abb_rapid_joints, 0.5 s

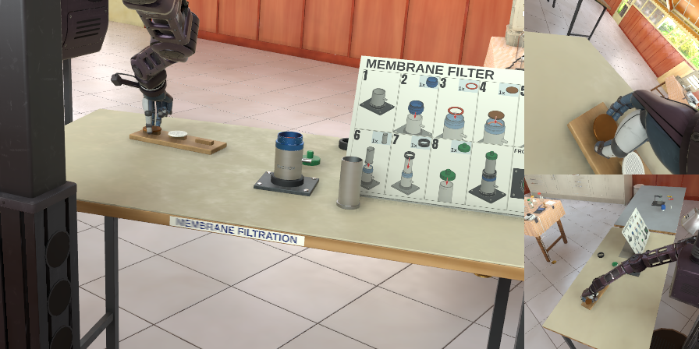R joints 63 -9 -96 36 44 -40 52, 602 119 830, 0 0 -100, 96 29 0, 43, tips 13 10 104, 20 66 105, 5 66 105, -9 34 55, -18 32 50. Torso joints 744. Base. Camera -1000 -818 1342, 88 35 -32, 39 -92 5
MoveAbsJ [62.7,-9.2,-96.1,35.8,43.5,-39.6,52.1], vmax, fine, tool0;
g_MoveTo 43.4;
Set_thumb [12.5,10.2,104.4];
Set_index [20.2,66.1,104.8];
Set_middle [5.4,66.1,105.1];
Set_ring [-8.6,34.0,55.2];
Set_little [-18.4,32.5,50.0];
Set_torso [744.1];
Set_base [0.0,0.0,0.0];

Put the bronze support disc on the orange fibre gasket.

MoveAbsJ [64.8,-0.6,-93.2,52.8,39.1,-47.7,56.8], vmax, fine, tool0;
g_MoveTo 28.4;
Set_thumb [12.6,13.0,104.4];
Set_index [20.1,65.7,104.8];
Set_middle [5.4,64.4,105.1];
Set_ring [-8.6,34.0,53.8];
Set_little [-17.4,33.5,48.5];
Set_torso [742.9];
Set_base [0.0,-0.1,0.0];
